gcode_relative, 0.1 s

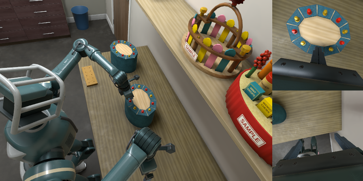R 385 -288 413, 0 0 -100, 0 -100 0, 110. L 502 143 207, 34 0 -94, 0 -100 0, 0. Base. Camera 263 -437 1080, 26 56 -79, 94 -33 7

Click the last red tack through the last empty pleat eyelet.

T2 G91 G1 X-1.1 Y-0.2 Z-2.4 A0.1 B0.1 C0.0 S15.0
